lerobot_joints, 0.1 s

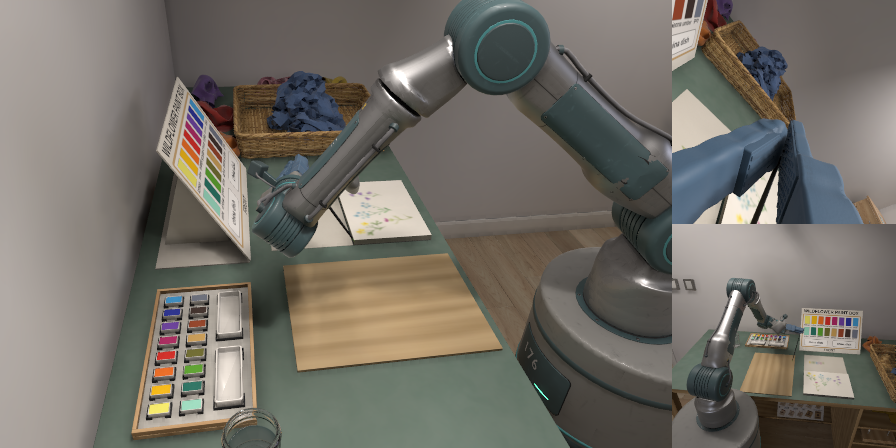R joints 9 46 97 -84 87 -77, 557 -330 220, -20 -98 -10, -77 9 63, 1. Torso joints 161. Base. Camera 654 554 671, -16 -82 -55, -98 17 4
{"j1.pos": 8.7, "j2.pos": 46.1, "j3.pos": 96.5, "j4.pos": -84.5, "j5.pos": 87.1, "j6.pos": -76.7, "grip.pos": 1, "t1.pos": 161.1, "forward.pos": 0.0, "left.pos": 0.0, "turn_left.pos": 0.0}

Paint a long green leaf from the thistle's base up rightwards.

{"j1.pos": 13.4, "j2.pos": 46.1, "j3.pos": 96.5, "j4.pos": -82.7, "j5.pos": 88.5, "j6.pos": -76.3, "grip.pos": 0, "t1.pos": 161.1, "forward.pos": 0.1, "left.pos": 0.0, "turn_left.pos": 0.0}
